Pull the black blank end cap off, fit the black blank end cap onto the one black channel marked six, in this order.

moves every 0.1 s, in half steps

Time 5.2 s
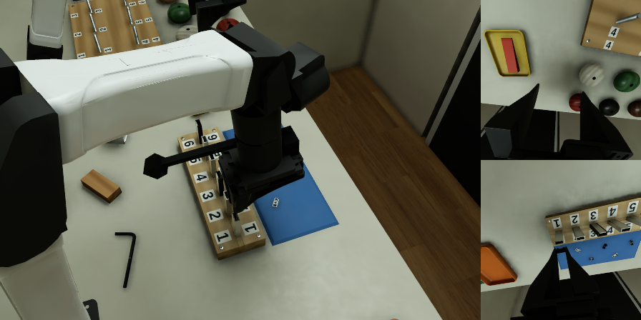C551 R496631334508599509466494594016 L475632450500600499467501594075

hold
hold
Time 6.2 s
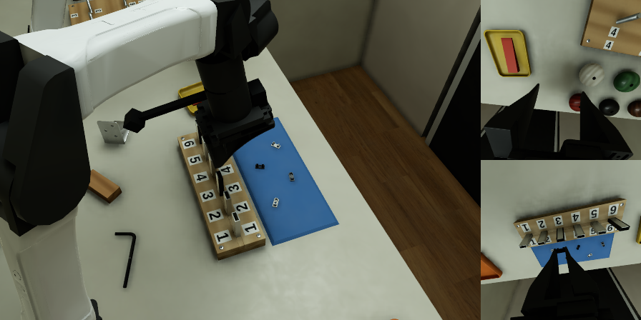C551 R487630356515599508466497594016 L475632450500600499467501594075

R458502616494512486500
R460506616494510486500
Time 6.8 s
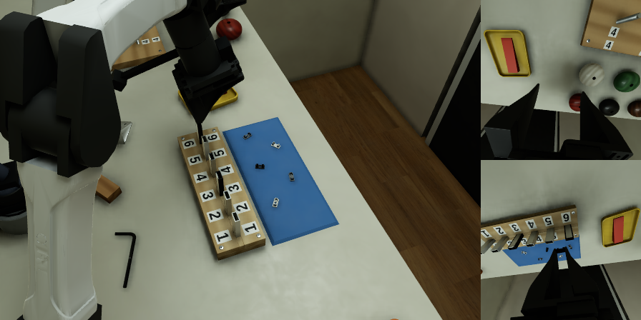C551 R478631380522597509466499594016 L475632450500600499467501594075

R492516528496504496500
hold
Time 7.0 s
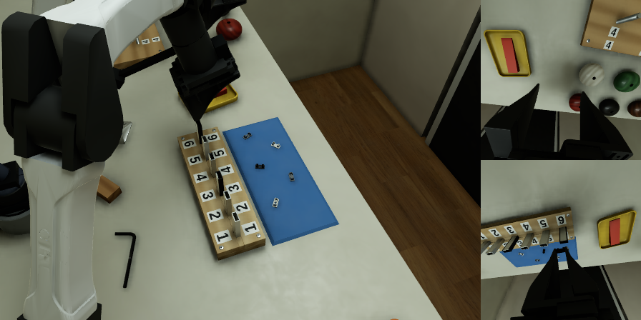C551 R477632382522597509467499594016 L475632450500600499467501594075

hold
R504504504
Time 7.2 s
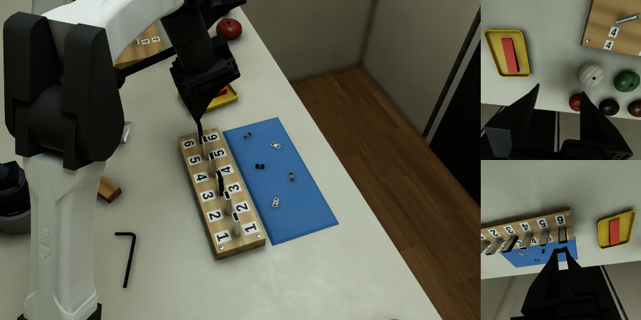C551 R477632382522597509467499594016 L475632450500600499467501594075

R504504504498502498500
R504504504
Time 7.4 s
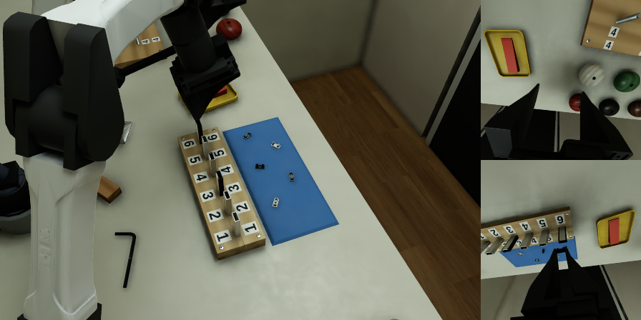C551 R477632382522597509467499594016 L475632450500600499467501594075

hold
R504506502
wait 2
R502518510500500502500
R502528516500500504500
R504532516
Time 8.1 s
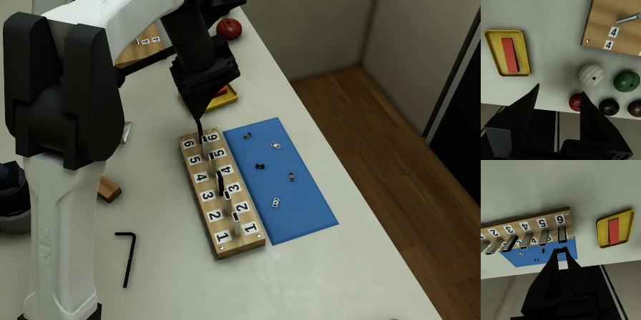C551 R477632383522597509467498594016 L475632450500600499467501594075

R508534514498498504500
hold
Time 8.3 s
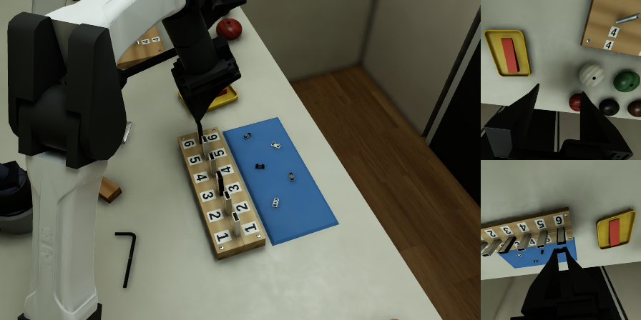C551 R478634383522597509467499594016 L475632450500600499467501594075

R506522508
R504512504
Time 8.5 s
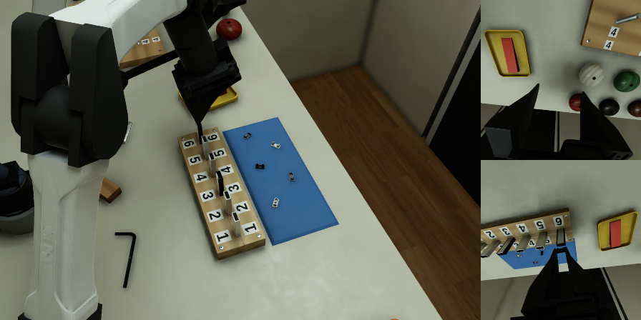C551 R478634383521597508467499594016 L475632450500600499467501594075

R502506502500498502500
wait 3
R500518500496500502500
R500528500494500502500
R500534500492500502500
R500538500
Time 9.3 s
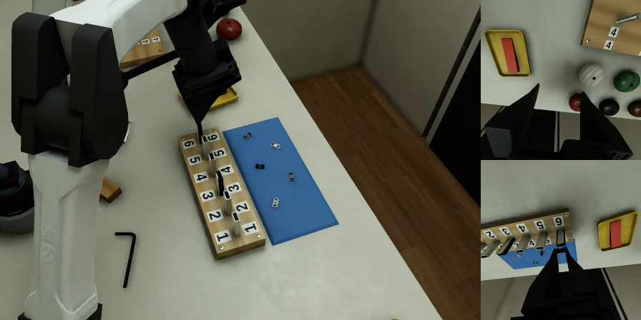C551 R478635383521597508467500594016 L475632450500600499467501594075

R498536502492500504500
R496530506496500506500
